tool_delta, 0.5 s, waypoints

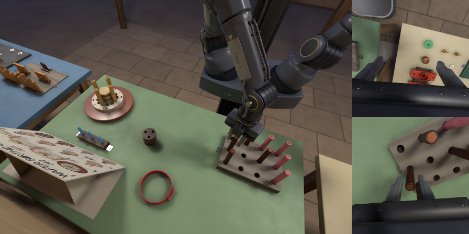R 237 549 336, 0 100 0, 72 0 -70, 32. L 720 395 289, 0 100 0, 96 0 -28, 110. Base. Camera 659, 2 78 62, 100 -3 0

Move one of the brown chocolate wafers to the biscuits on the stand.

R500499490500500500483 L500500500500500500500 B500500500
